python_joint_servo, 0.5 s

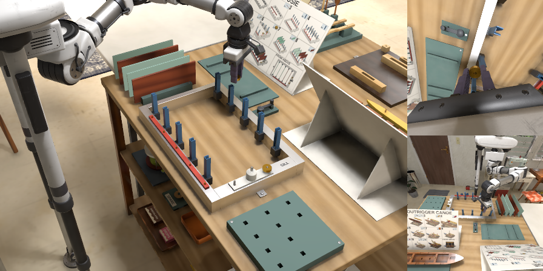R joints -33 107 93 95 74 86 0, 754 -137 149, 0 1 -100, -87 -49 -1, 25. Torso joints 609. Base. Camera 12 -1184 992, 38 65 -65, 86 -51 0
arm.servo_j([-0.579, 1.861, 1.626, 1.660, 1.294, 1.496, -0.007])
arm.gripper.move(0.025)
torso.move(0.609)
base.move(0.000, 0.000, 0.000)

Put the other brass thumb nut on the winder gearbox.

arm.servo_j([-0.359, 1.903, 1.655, 1.775, 1.259, 1.430, -1.015])
arm.gripper.move(0.000)
